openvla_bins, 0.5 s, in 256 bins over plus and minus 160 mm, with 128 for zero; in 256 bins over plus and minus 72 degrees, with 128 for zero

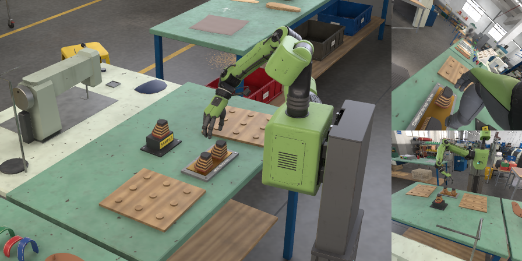R 73 4 2286, -9 89 45, -58 33 -75, 70, tips 14 4 124, 24 89 125, 6 89 125, -10 40 65. Base. Camera 1283, -1 -87 -49

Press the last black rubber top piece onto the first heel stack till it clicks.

118 110 91 124 127 124 186 128 128 128 128 128 128 128 128 128 128 128 128 128 128 128
